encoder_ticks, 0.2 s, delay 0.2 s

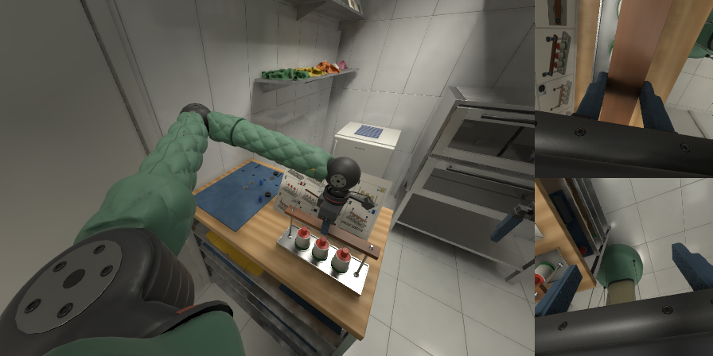R joints 92 53 -81 118 -84 99 -114, 670 -215 1200, 0 0 -100, 0 -100 0, 110. L joints 98 54 -103 134 -91 82 -5, 552 177 1075, 0 0 -100, -100 -9 0, 39. Torso joints 764. Base. Head 42 34. Camera 129 59 1541, 61 55 -57, 67 -74 -1
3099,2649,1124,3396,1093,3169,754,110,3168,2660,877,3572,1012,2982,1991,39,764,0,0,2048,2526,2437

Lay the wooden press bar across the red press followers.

3099,2649,1124,3396,1093,3169,754,110,3140,2655,852,3568,967,2958,1997,29,764,0,0,2048,2526,2437
